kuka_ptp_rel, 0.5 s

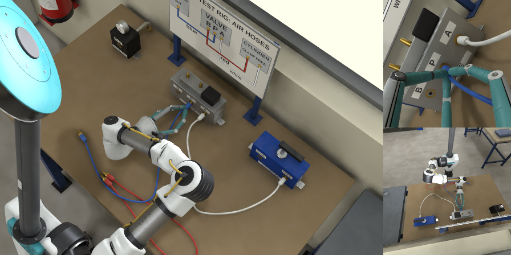R joints 133 13 -110 116 -145 97 115, 726 4 54, 96 -15 -24, -23 3 -97, 2, tips 0 -6 198, 9 4 197, -6 3 200. Torso joints 135. Base. Camera 82 -546 1556, 36 28 -89, 66 -75 3

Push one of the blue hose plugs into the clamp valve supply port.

PTP_REL {A1 0.61, A2 -0.18, A3 1.13, A4 2.14, A5 1.29, A6 1.96, A7 0.39}
GRIP(35.8)
SET_thumb({thumb_x 0.0, thumb_y -19.9, thumb_z 2.5})
SET_index({index_x 20.7, index_y 11.6, index_z 4.1})
SET_middle({middle_x -25.1, middle_y 15.0, middle_z 4.0})
SET_base({forward 0.5, left -0.1, turn_left 0.00})
